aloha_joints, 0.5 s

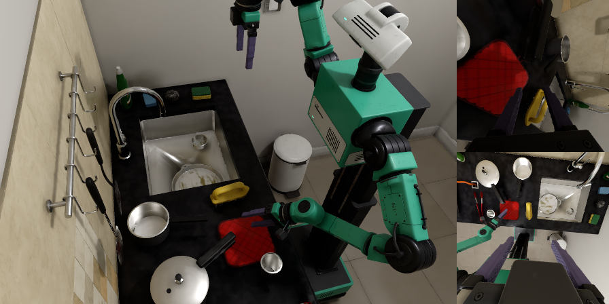R joints 165 22 -121 78 154 -111 49, 371 -123 1476, 0 0 -100, 0 -100 0, 80. L joints 8 69 -71 125 -29 -31 -12, 381 103 975, 64 -41 -65, 55 -35 76, 45. Torso joints 930. Camera 642 665 2015, -19 -63 -75, -97 25 3
[0.133, 1.201, -1.240, 2.181, -0.498, -0.547, -0.214, 0.56, 2.876, 0.392, -2.106, 1.367, 2.683, -1.939, 0.851, 1.00, 0.930]

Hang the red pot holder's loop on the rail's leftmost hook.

[0.063, 0.911, -1.211, 1.915, -0.610, -0.723, -0.068, 0.56, 2.876, 0.391, -2.106, 1.367, 2.684, -1.939, 0.852, 1.00, 0.930]
